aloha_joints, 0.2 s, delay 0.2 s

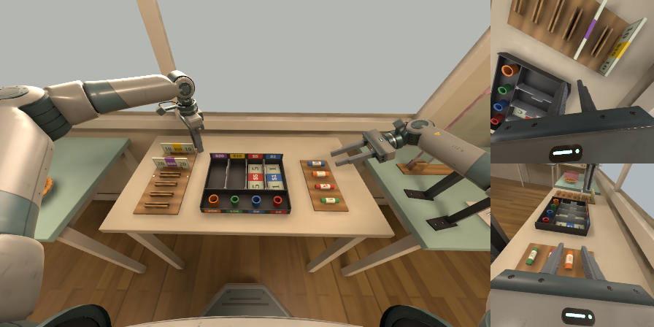R joints 60 65 -64 77 -41 78 -89, 600 -366 121, 1 87 -50, 100 -1 0, 44. L joints 95 35 -98 89 95 -85 -1, 668 201 119, -1 -2 -100, 82 58 -2, 26. Torso joints 680. Base. Head 0 47. Camera 136 -1 585, 68 0 -73, 0 -100 0
[1.660, 0.604, -1.704, 1.545, 1.661, -1.481, -0.025, 0.20, 1.051, 1.134, -1.123, 1.350, -0.717, 1.369, -1.548, 0.34, 0.680, 0.000, 0.000, 0.000, 0.002, 0.814]

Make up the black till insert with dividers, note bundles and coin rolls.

[1.650, 0.671, -1.690, 1.331, 1.648, -1.516, -0.676, 0.20, 1.050, 1.134, -1.123, 1.349, -0.717, 1.369, -1.549, 0.34, 0.680, 0.000, 0.000, 0.000, 0.002, 0.814]
